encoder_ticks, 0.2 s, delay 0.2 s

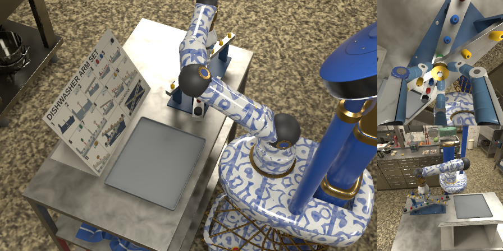R joints 160 -57 87 101 58 87 93, 419 -255 140, 0 0 -100, -99 -10 0, 34, tips 0 -25 146, 21 12 146, -21 14 146. Torso joints 525. Base. Camera 82 837 1360, 18 -53 -83, -93 -37 3
3872,1396,3034,3194,2702,3038,3107,34,0,-25,146,21,12,146,-21,14,146,525,0,0,2048

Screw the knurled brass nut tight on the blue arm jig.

3872,1396,3034,3194,2702,3038,3107,44,0,-30,147,26,14,146,-26,15,147,525,0,0,2048
